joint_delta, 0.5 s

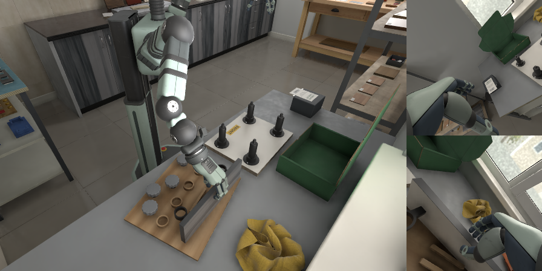R joints 138 41 -67 86 -43 -2 -13, 348 -673 99, 0 1 -100, 85 -53 0, 28, tips 13 18 104, 18 59 105, 3 58 105, -11 59 102. L joints 158 15 57 86 52 -39 -33, 491 42 423, 0 1 -100, -91 41 1, 81, tips 13 10 103, 18 -89 104, 3 -89 105, -11 -90 102. Torso joints 724. Base. Camera 358 -1107 669, -7 76 -65, 100 9 0

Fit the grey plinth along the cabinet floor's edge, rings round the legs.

R478519523497509521491485t500506500i500490500m500493500r500490500 L500501500501500500500500 B500500500
